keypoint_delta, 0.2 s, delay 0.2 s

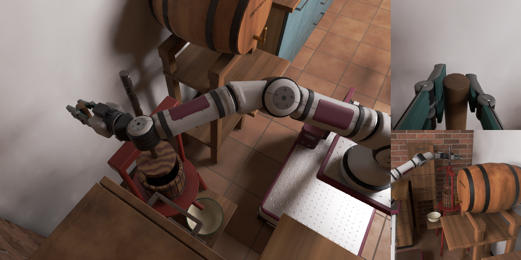R -369 625 489, -85 18 49, 50 0 87, 24. Camera 1785, -5 84 54, 100 6 0

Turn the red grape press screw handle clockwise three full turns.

R504500508503499505500499497
